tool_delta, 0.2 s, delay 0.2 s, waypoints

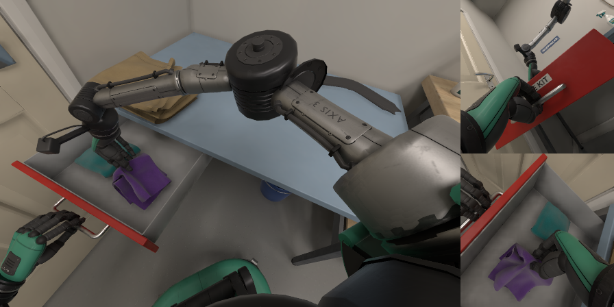R -267 461 274, 38 90 -20, -81 43 39, 2, tips 14 32 125, 21 49 125, 4 49 126, -12 47 122, -28 49 109. L -352 507 130, 36 47 81, -23 88 -41, 0, tips 14 -42 123, 22 -52 124, 4 -51 123, -13 -54 121, -28 -55 109. Base. Head -25 42. Camera 1207, 7 80 60, 100 -9 0

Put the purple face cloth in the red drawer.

R499551525509499500498t507546475i496475487m502486492r500501500l500500500 L500500499500502497500t505468482i498512494m500503498r500502499l502507498 B500500500
